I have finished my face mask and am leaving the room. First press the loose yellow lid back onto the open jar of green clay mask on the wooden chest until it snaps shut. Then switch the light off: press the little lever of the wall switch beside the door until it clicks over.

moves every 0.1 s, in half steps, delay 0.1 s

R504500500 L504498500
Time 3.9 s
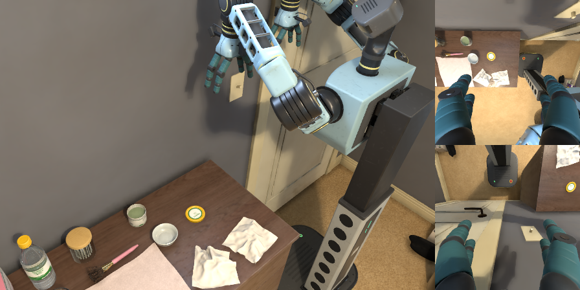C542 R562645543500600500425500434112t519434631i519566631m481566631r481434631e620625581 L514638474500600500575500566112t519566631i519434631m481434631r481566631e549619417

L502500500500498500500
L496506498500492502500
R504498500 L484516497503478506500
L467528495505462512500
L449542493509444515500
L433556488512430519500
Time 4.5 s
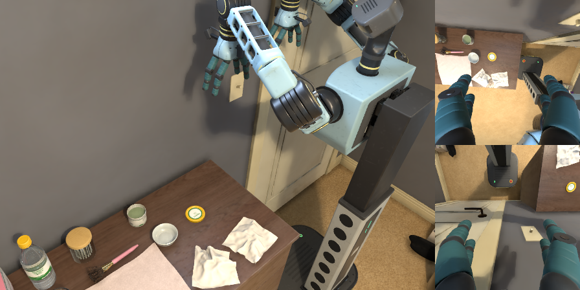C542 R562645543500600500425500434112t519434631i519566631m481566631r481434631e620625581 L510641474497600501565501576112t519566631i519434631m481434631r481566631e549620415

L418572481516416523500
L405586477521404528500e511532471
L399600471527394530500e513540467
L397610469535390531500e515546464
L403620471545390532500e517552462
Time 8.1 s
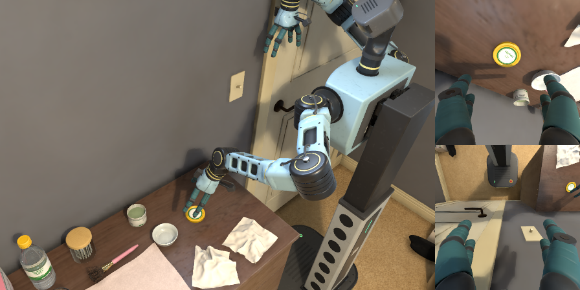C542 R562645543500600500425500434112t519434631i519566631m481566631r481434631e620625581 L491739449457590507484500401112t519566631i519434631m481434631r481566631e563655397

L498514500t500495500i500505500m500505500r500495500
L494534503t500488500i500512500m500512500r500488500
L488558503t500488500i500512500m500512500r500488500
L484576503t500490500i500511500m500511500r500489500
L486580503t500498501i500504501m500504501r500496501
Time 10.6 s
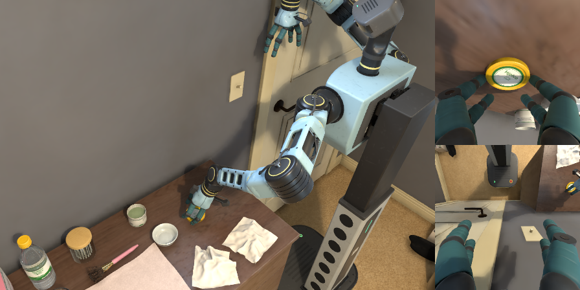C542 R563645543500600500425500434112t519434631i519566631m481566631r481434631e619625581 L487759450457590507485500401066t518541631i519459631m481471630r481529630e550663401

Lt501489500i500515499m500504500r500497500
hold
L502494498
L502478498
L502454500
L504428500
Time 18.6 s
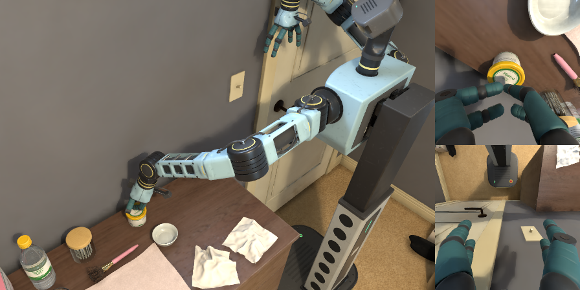C542 R562645543500600500425500434112t519434631i519566631m481566631r481434631e620625581 L440746442464593503491500400000t501500633i519487605m481488606r481512605e526662417

L504508500
L504508500t500501500
hold
L502510500500500498500
Lt501501500
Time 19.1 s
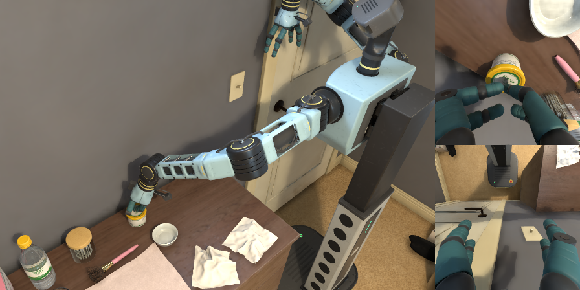C542 R563645543500600500425500434112t519434631i519566631m481566631r481434631e620625581 L440747442463593503492500400000t501499632i519487605m481488606r481512605e525662418

hold
L504512502
L504514502
L504516502t500500501
L504520502
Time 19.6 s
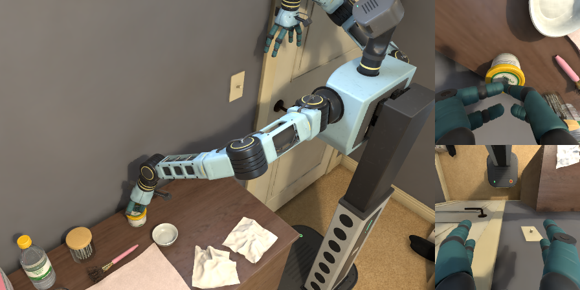C542 R563645543500600500425500434112t519434631i519566631m481566631r481434631e619625581 L440747441463593503492500400000t501499632i519487605m481488606r481512605e525662418

L504522502t500501501
L504526502
Lt501503501
hold
hold
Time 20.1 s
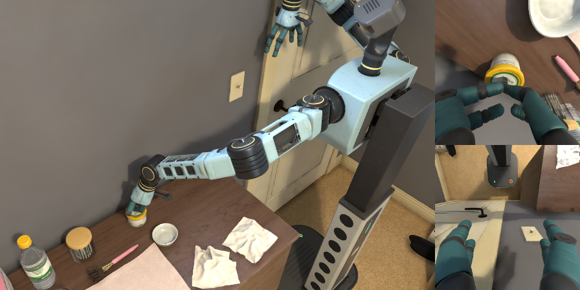C542 R563645543500600500425500434112t519434631i519566631m481566631r481434631e619625581 L440748441462593503492500400000t501498631i519487605m481488606r481512605e525662418

L502510504
L504496504t501503502
L504484504t501503502
L504474502t501503502
L504474502
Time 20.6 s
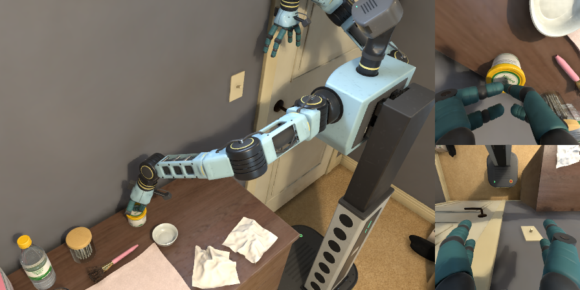C542 R562645543500600500425500434112t519434631i519566631m481566631r481434631e620625581 L440746442464593503492500400000t502501633i519487605m481488606r481512605e526662417

L506480499t500499500
Lt499498499
hold
hold
hold
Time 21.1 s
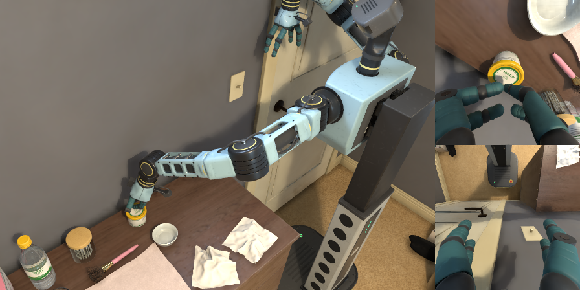C542 R562645543500600500425500434112t519434631i519566631m481566631r481434631e620625581 L440744442464593503492500400000t501500633i519487605m481488606r481512605e526661417

hold
L504496500
Lt503509503i500495508m500494508r500506508
Lt506530506i500479522m500478522r500521522
Lt513551503i500459526m500459526r500541526
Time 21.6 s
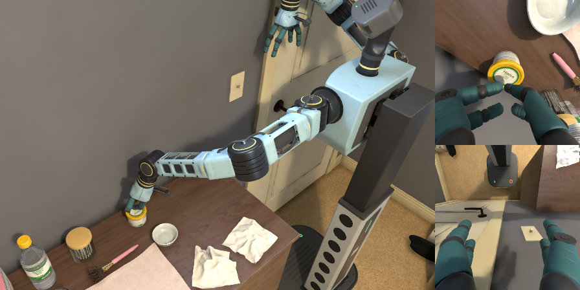C542 R562645543500600500425500434112t519434631i519566631m481566631r481434631e620625581 L441744442464593503492500400026t505518638i519477620m481476620r481523619e526661417

Lt513553496i500453517m500453517r500547517
Lt509537493r500535506
Lt505520493i500481499m500481499r500519499
Lt503508497r500508499
hold
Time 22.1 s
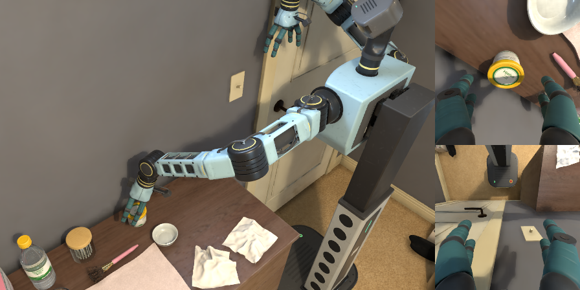C542 R562645543500600500425500434112t519434631i519566631m481566631r481434631e620625581 L440744442464593503492500400112t517565631i519435631m481435631r481565631e526661417

Lt501495500i500506500m500506500r500493500
L498502502500500504500t501488500i500512500m500512500r500487500
R504500500 L494504503501500508500t500489500i500512500m500512500
L490506503501500510500t500489500i500511500m500511500r500489500
L488506503501500510500t500489500i500511500m500511500r500489500
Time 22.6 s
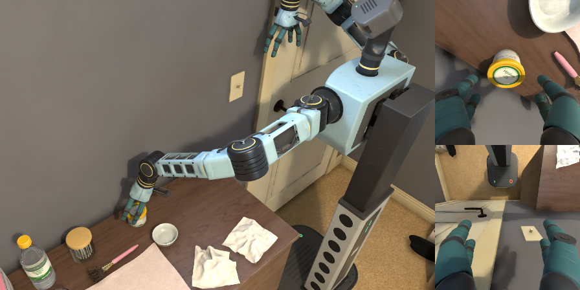C542 R562645543500600500425500434112t519434631i519566631m481566631r481434631e620625581 L439745442461592503492500400090t518553631i519447631m481447631r481553631e526661417

L490508503501500510500t500498500i500504500m500503500r500496500
L492512503501500508500t500495500i500509500m500509500r500491500
L496514500501500506500t500501500i500501500m500501500r500499500
L498516500t500496500i500505500m500506500r500494500
L500512500i500501500m500501500r500499500
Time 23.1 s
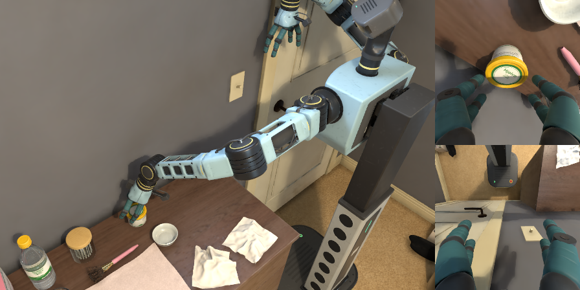C542 R562645543500600500425500434112t519434631i519566631m481566631r481434631e620625581 L437748442457590504492500400075t518546632i519455631m481456631r481544631e525662418

Lt500498500i500505500m500504500r500496500
Lt500496500i500510500m500509500r500491500
Lt500493499i500515499m500514499r500486499
Lt500500499i500498500m500497500r500503500
Li500495500
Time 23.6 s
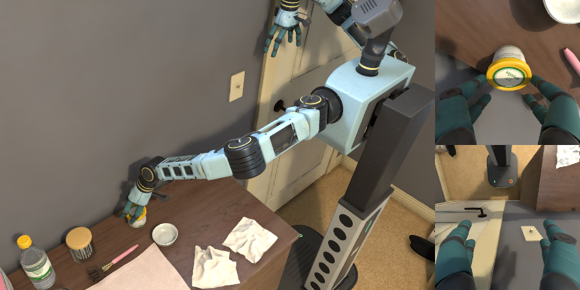C542 R562645543500600500425500434112t519434631i519566631m481566631r481434631e620625581 L437749442457590504492500400068t518544631i519460631m481465631r481535631e525662419

Li500494500
Li500497500
Lt500494501i500507500m500504500r500496500
Li500510500m500508500r500496500
Lt500499501m500504500r500496500
Lt500501500i500499500m500504500r500496500
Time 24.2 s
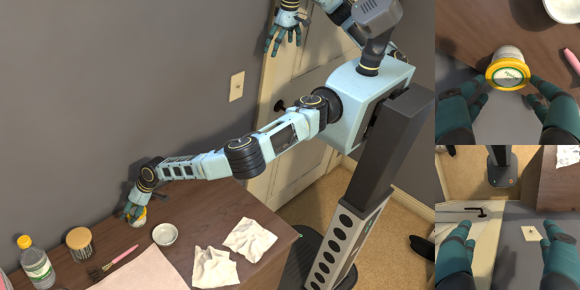C542 R562645543500600500425500434112t519434631i519566631m481566631r481434631e620625581 L437749442457590504492500400068t518543631i519459631m481462631r481540631e525662419

Lm500504500r500496500
Lt500501500r500495500
Lt500498500i500505500
Lt500493500i500512499m500508499r500491499
Lt500490499i500517498m500513498r500488498
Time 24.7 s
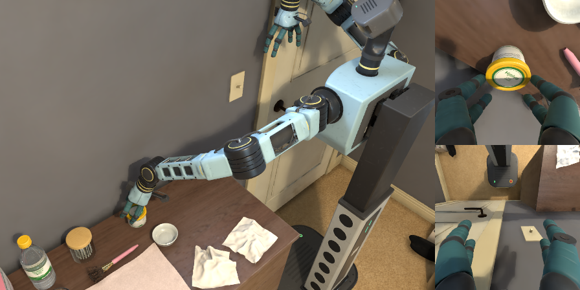C542 R562645543500600500425500434112t519434631i519566631m481566631r481434631e620625581 L437749442457590504492500400069t518543631i519459631m481465631r481535631e525662419

hold
Lt500488499i500518498m500510498r500491498
hold
L504496500m500503499
hold
